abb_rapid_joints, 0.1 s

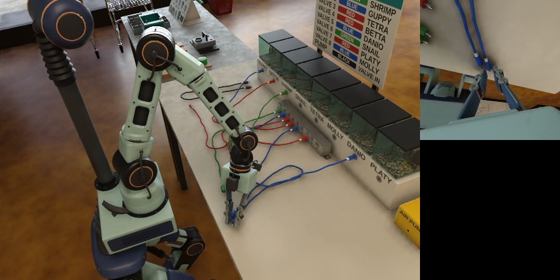R joints -13 18 -28 135 -12 42 137, 277 -132 30, -27 -22 -94, 63 -78 0, 19. Torso joints 272. Base. Camera 75 -794 929, 18 75 -63, 94 -32 -10
MoveAbsJ [-12.9,17.9,-27.6,135.3,-12.1,41.7,136.6], vmax, fine, tool0;
g_MoveTo 18.9;
Set_torso [272.2];
Set_base [0.0,0.0,0.0];

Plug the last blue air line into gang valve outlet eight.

MoveAbsJ [-12.7,18.7,-27.4,135.5,-11.9,40.6,136.6], vmax, fine, tool0;
